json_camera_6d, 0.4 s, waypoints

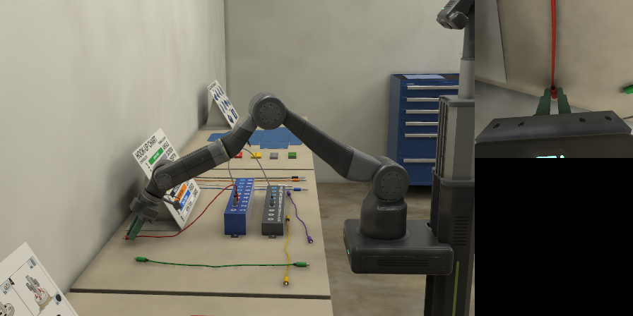R -331 239 1740, -48 86 15, 36 35 -87, 13. Base. Camera 1487, -2 -97 -25
{"arm": {"position": [-0.331, 0.239, 1.740], "rotation": [0.797, 0.366, 0.480, 0.360, 0.350, -0.865], "gripper": 0.013}, "base": [0.000, 0.000, 0.000]}

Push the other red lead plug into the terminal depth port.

{"arm": {"position": [-0.316, 0.190, 1.702], "rotation": [0.452, 0.159, 0.878, 0.730, 0.500, -0.466], "gripper": 0.000}, "base": [0.000, 0.000, 0.000]}
